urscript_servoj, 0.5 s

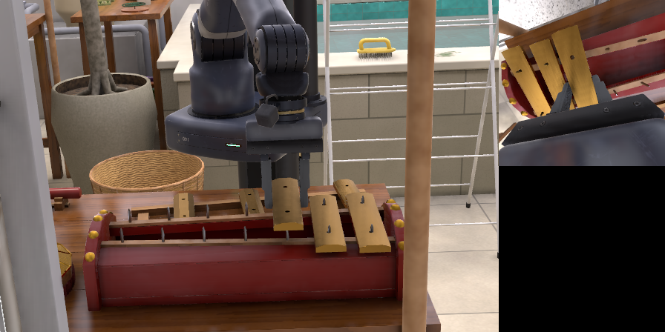R joints -39 60 47 -2 63 13, 571 401 129, 15 7 -99, 46 -89 0, 41. Torso joints 472. Base. Camera 1581 895 585, -83 -45 -34, -47 88 -5
servoj([-0.6768, 1.0397, 0.8289, -0.0402, 1.1081, 0.2187])
rq_move(159)
set_torso([0.472])
set_base([0.000, 0.000, 0.0000])

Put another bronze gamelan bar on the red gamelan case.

servoj([-0.6760, 1.0380, 0.8352, -0.0403, 1.1018, 0.2179])
rq_move(205)
set_base([0.000, 0.000, -0.0001])
